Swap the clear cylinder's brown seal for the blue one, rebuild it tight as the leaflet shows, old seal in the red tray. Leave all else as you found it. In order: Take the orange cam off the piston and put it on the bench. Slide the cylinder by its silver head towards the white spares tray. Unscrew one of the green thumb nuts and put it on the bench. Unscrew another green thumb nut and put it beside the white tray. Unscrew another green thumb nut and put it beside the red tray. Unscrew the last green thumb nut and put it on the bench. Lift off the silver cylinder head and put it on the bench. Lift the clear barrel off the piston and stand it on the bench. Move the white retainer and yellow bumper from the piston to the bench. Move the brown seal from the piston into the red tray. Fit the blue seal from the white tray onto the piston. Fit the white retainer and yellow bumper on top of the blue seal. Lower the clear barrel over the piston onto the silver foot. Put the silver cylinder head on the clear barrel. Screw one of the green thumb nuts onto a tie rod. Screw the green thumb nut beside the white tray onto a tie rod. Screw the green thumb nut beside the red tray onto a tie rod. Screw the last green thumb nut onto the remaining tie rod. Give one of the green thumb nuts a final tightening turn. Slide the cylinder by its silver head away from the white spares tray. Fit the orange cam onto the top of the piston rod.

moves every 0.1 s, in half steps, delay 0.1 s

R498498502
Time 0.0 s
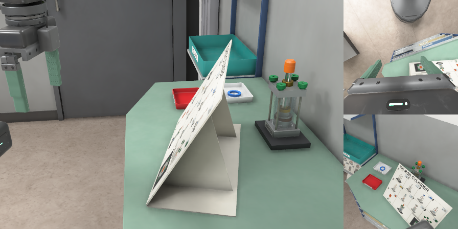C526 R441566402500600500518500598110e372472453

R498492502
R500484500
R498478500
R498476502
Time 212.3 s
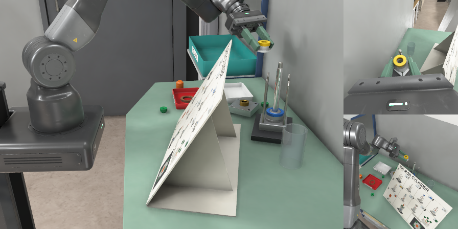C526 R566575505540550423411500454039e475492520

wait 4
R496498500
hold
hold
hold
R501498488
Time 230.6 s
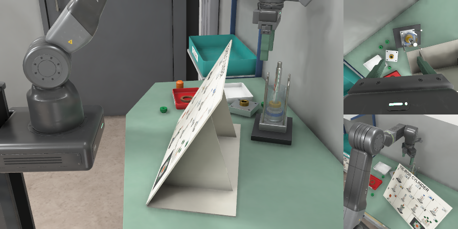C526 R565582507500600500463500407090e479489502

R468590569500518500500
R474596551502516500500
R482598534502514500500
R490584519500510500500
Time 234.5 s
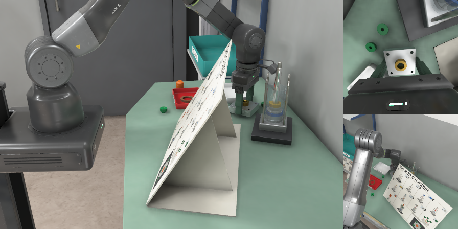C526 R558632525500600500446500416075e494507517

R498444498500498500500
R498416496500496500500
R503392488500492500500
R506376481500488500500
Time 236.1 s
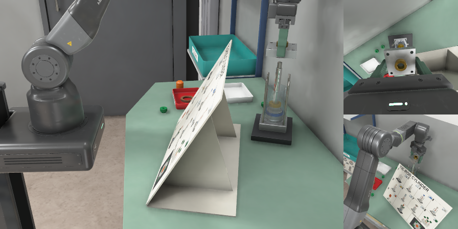C526 R573575491499600500470500405075e483492495

hold
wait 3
R498498502
hold
hold
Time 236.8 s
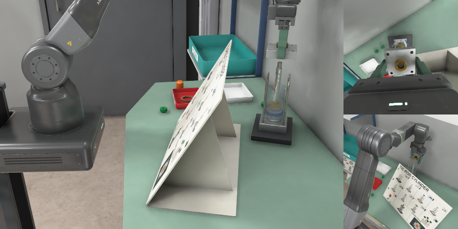C526 R573575491500600500470500404075e483492496

hold
R496506500
R496518500
R498534500
R500544500
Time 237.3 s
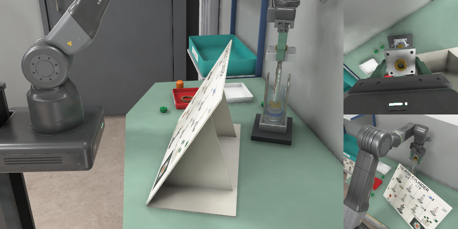C526 R573577491500600500470500404075e484492496

R498548500
R498546500
R496534500
R498524500
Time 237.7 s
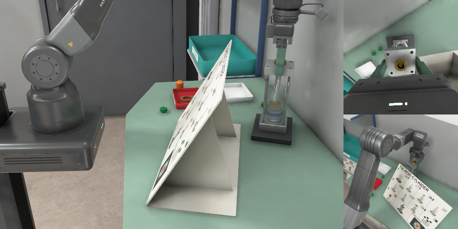C526 R573588491500600500470500404075e487494496

R498520500
R498520500
R498520500
R498518500
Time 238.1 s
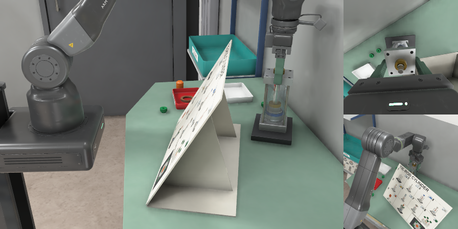C526 R573594491500600500470500404075e489496496

R498518500
R498514500
R498508500
hold
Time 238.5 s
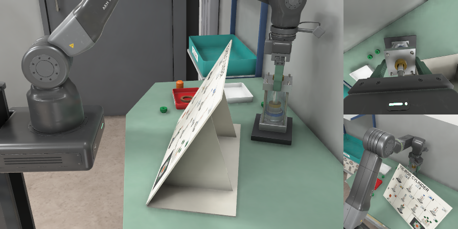C526 R573598491500600500470500404075e490497497

hold
R498500498500500500514
hold
hold
hold
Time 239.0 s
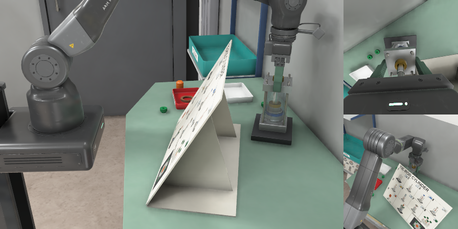C526 R573598491500600500470500404079e490498496

hold
hold
R498490502
R498478500
R498454500
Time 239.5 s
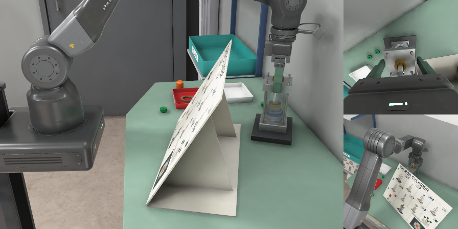C526 R573598491500600500470500404089e490497496

R496430500
R498420500
R498432500
R487452505500502500460
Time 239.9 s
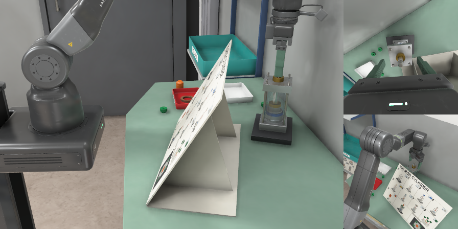C526 R573585491500600500470500404089e486494496

R466474514500504500460
R451494537500508500460
R450516567500514500460
R462536588500518500481
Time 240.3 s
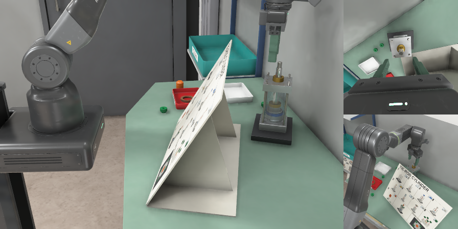C526 R567579495500600500467500405055e479489497

R480554598500522500500
R499566598500526500500
R511576594502526500500
R523582583502524500500
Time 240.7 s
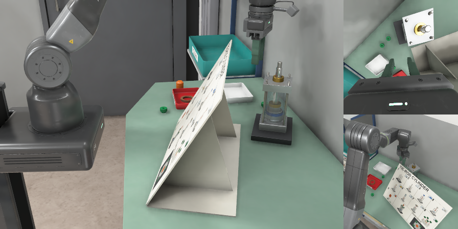C526 R563590516500600500452500412036e480491506

R532586572500524500500
R542590557500524500500
R546590538502520498500
R542574519502514498500
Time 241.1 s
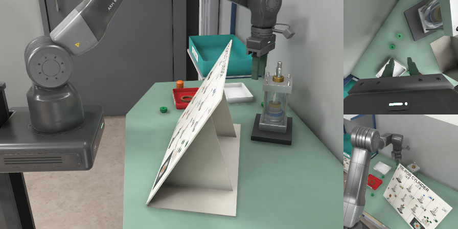C526 R570609532499600499437499422036e491504517

R531548508
R518524500
R506508497
hold
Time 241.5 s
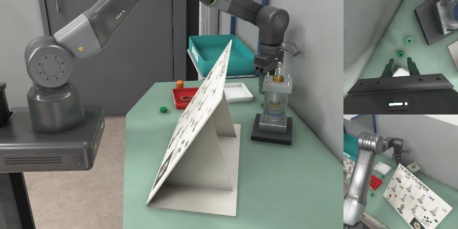C526 R577621535500600500432500427036e499514520

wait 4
R498498498
hold
hold
R498510498
R498522498
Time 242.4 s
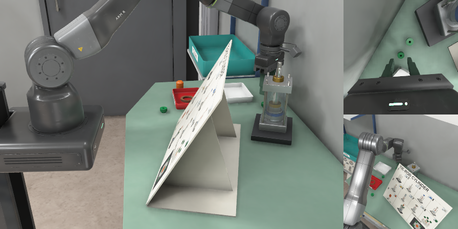C526 R577621535500600500432500426036e499514520

R498542498
R496552498
R496546498
R498528498
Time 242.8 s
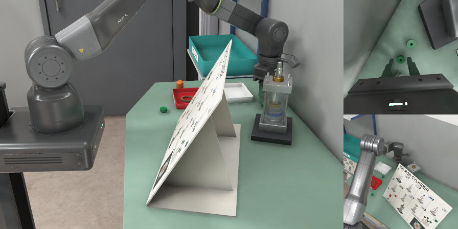C526 R577631534500600500432500426036e501518521

R498512498
hold
hold
R500498500500500500464
hold
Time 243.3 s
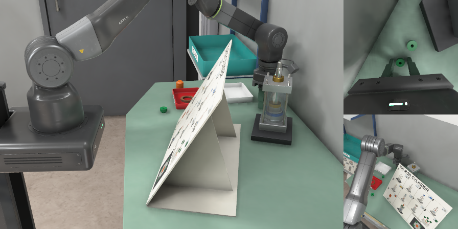C526 R577634534500600500432500426036e503520521

R498498498
hold
hold
hold
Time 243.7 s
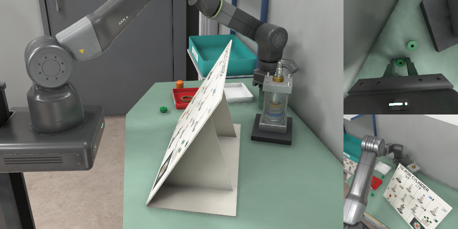C526 R577634534500600500432500426021e503521521

R498498500
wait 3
R498486498
R494472499
R476458501500498500500
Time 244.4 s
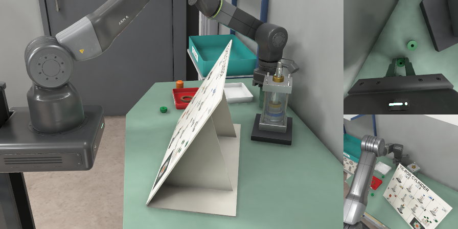C526 R577633534500600500432500426021e502520521

R455444503500492500500
R440418495500478500500
R436396480500466500500
R449386456500462500500
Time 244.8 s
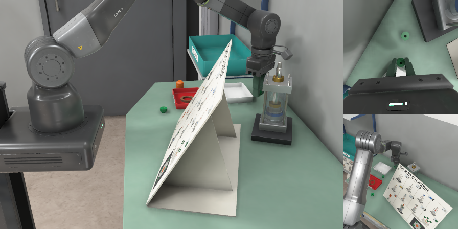C526 R569621535500600500438500421021e494508520

R469386434500460502500
R492394414500460502500
R507404402500460502500
R520420398500464500500
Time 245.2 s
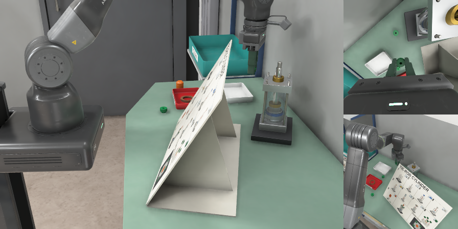C526 R562597522500600500464500407021e482493510

R527438405498470500500
R524466428498482500500
R515490457
R506500481
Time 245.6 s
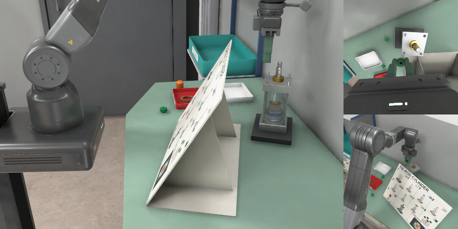C526 R567584503500600500485500401021e481490500

R501500494
hold
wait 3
R498500502
hold
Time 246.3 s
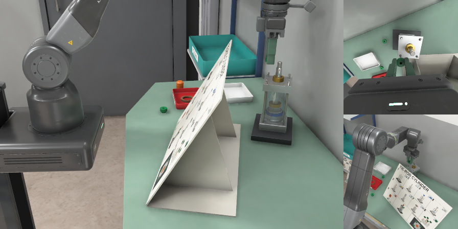C526 R568584500500600500485500401021e482491500

hold
hold
R498506500500498500500
R498514500
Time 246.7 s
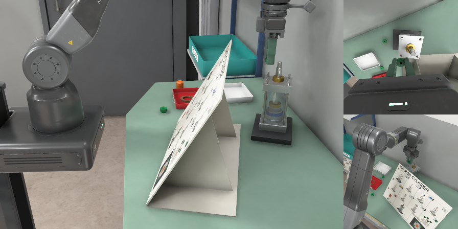C526 R568584500500600500485500401021e482491500

R498524498
R498528498
R498524500
R496518500
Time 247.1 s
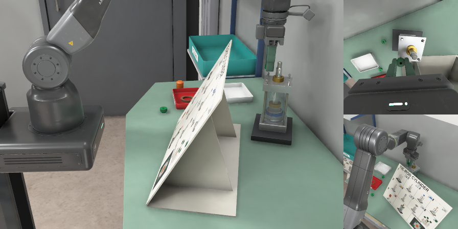C526 R568590500500600500486500401021e484492500

R498514500
R498510500
R498504500
hold
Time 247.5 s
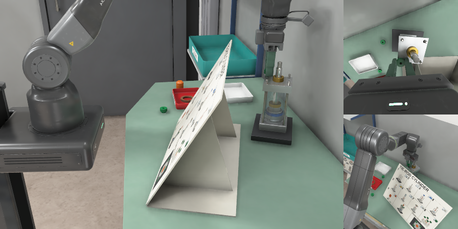C526 R568593500500600500486500401021e485493500

hold
R496500500500550500500
R496500500502600500500
R496500500502618500500
R496500500500620500500
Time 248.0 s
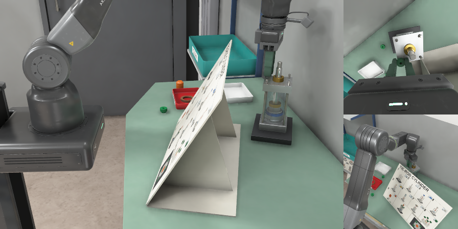C526 R568593500500600500452500412021e485493500

R498500500500620500500
R498500500500620500500
R498500500500620500500
R498500500500620500500
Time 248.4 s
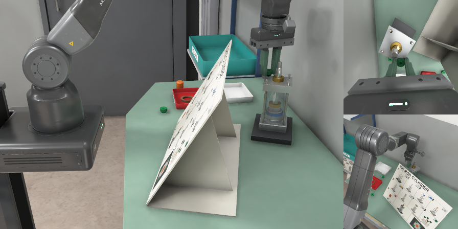C526 R568593500500600500401500483021e485493500

R498500500500620500500
R498500500500620500500
R498500500500620500500
R498500500500618500500
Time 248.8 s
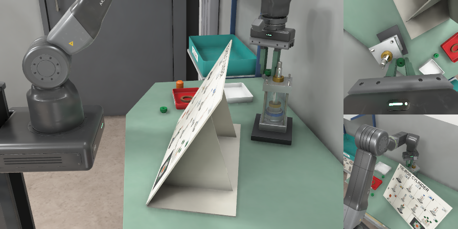C526 R568593500500600500425500567021e485493500

R498500500500618500500
R498500500500620500500
R498500500500620500500
R498500500500620500500
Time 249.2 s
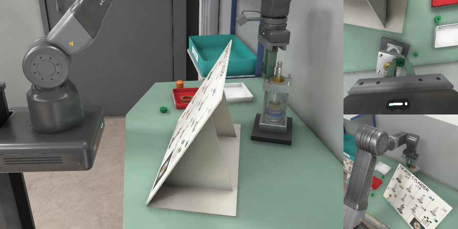C526 R568593500500600500505500600021e485493500

R498500498500620500500
R498500498500620500500
R498498498500620500500
R498498498500618500500
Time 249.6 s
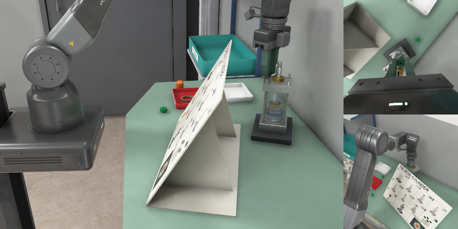C526 R568593501500600500581500558021e485493500

R498498498500618500500
R498498498500620500500
R498498498500620500500
R498498498500616500510
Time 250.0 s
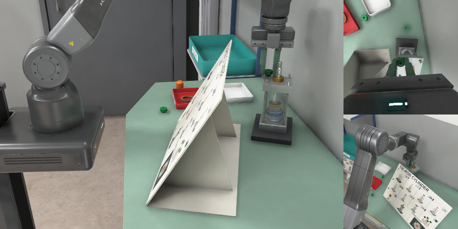C526 R568593501500600500596500473021e485493500

R496498498500594500507
R496498498500558500500
R496498498500486500500
R496498498500418500500
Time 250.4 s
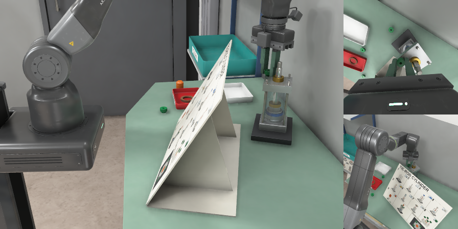C526 R568593500500600500558500419021e485493500

R498498500500386500500
R500498500500380500500
R500500500500380500500
R498498500500380500500
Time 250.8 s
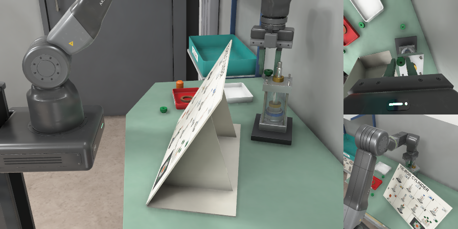C526 R568593500500600500598500478028e485493500

R498498500500380500500
R498498500500380500500
R498498500500380500500
R498498500500382500500
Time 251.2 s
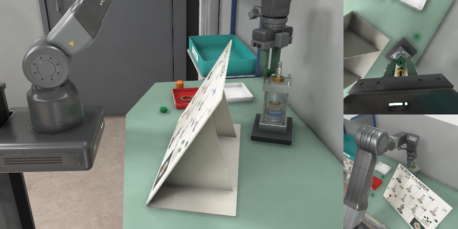C526 R568593500500600500578500563028e485493500

R498498500500382500500
R498500500500380500500
R498500500500380500500
R498498500500380500500
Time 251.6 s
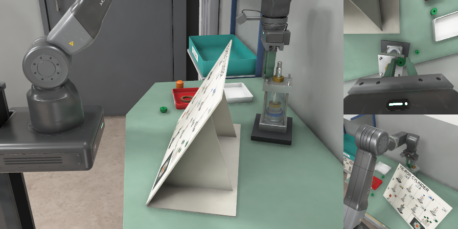C526 R568593500500600500500500600028e485493500

R498498500500380500500
R498498500500382500500
R498498500500382500500
R498498498500380498500
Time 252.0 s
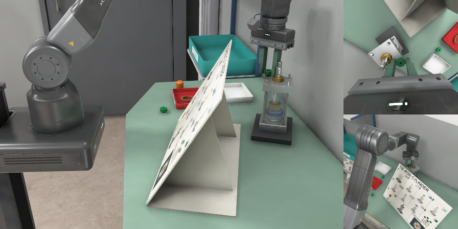C526 R568593500500600500422500562028e485493500

R498498498500380498500
R498498500500380500500
R498500500500380500500
R498500500500382500500
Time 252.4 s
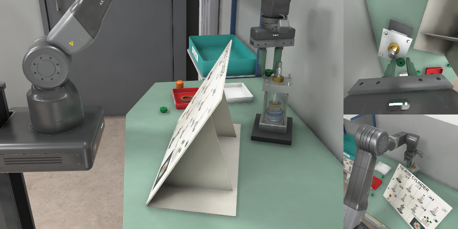C526 R568593500500600500403500477028e485493500

R498498500500382500500
R498498500500384500472
R498498500500406500500
R498498500500440498500
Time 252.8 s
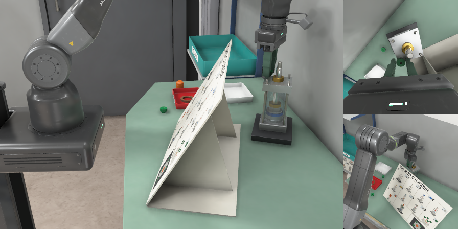C526 R568593500500600500464500407028e485493500

R498498500500514498500
R496498500500582500500
R498498500500614500500
R498498500500620500500
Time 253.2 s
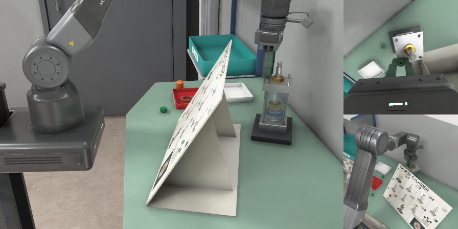C526 R568593500500600500452500412021e485493500

R498498500500620500500
R498498500500620500500
R498498500500620500500
R498498500500618500500
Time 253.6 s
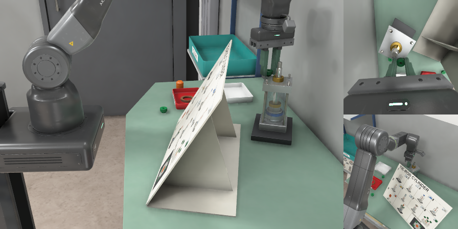C526 R568593500500600500401500483021e485493500

R498498500500618500500
R498498500500620500500
R498498500500620500500
R498498500500620500500
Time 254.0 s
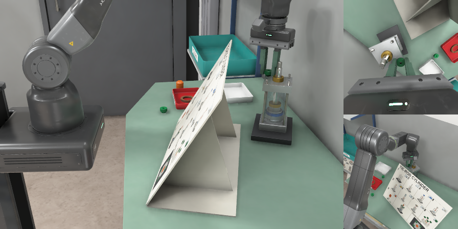C526 R568593500500600500425500566021e485493500

R498498500500620500500
R498498500500620500500
R498498500500620500500
R498498498500620500500
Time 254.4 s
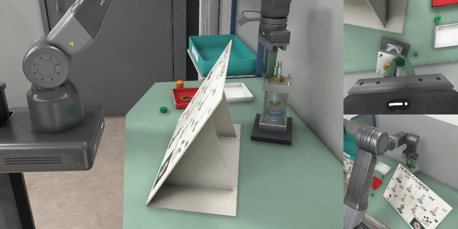C526 R568593500500600500505500600021e485493500

R498498498500618500500
R498498498500618500500
R498498498498620500500
R498498498498620500500
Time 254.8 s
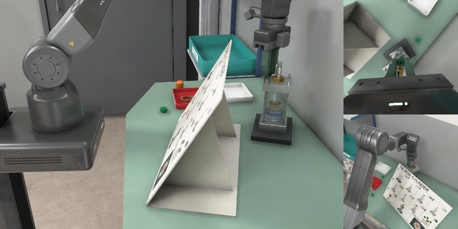C526 R568593500500600500581500559021e485493500

R498498498500620500500
R498498498500620500500
R498498498500620500500
R498498500500614500510
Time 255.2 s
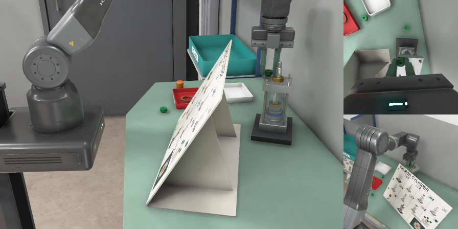C526 R568593500500600500596500473021e485493500

R498498500500594500507
R496498500500568500500
R496498498500536500500
R498498498500512500500
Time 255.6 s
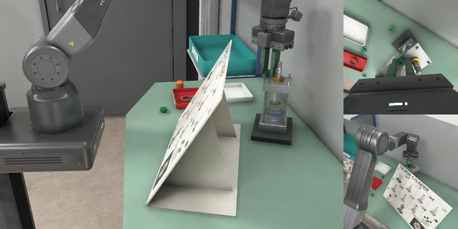C526 R568593500500600500556500417027e485493500

hold
hold
hold
hold
R498498502500450500500
